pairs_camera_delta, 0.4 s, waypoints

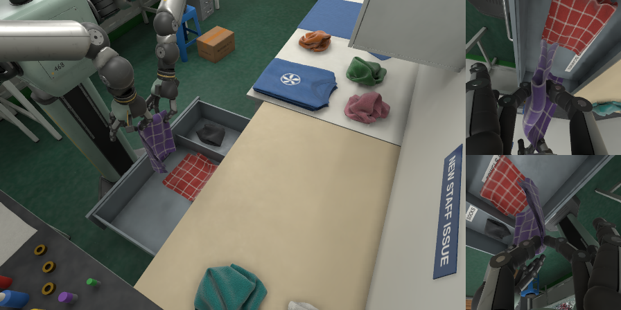R -305 -89 795, -12 46 88, -95 21 -24, 0, tips 0 -11 144, 23 78 145, 0 7 145, -23 77 145. L -258 -138 926, -19 86 48, 93 32 -20, 0, tips 0 8 146, 23 -87 142, 0 -9 148, -23 -78 145. Base. Camera 1592, -4 -59 -81

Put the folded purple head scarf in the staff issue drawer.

R: position x=-7 y=+4 z=+12 rotation rx=+2.3 ry=+6.8 rz=+9.9 thumb thumb_x=+0 thumb_y=+8 thumb_z=-4 index index_x=+0 index_y=+1 index_z=+0 middle middle_x=+0 middle_y=-13 middle_z=-6 ring ring_x=+0 ring_y=+0 ring_z=+0 | L: position x=+4 y=-9 z=+3 rotation rx=+5.9 ry=+2.3 rz=+1.5 grip=+1 thumb thumb_x=+0 thumb_y=-25 thumb_z=-16 index index_x=+0 index_y=-3 index_z=-2 middle middle_x=+0 middle_y=+39 middle_z=-26 ring ring_x=+0 ring_y=+0 ring_z=+0 | base forward=+1 left=+0 turn_left=+0.0
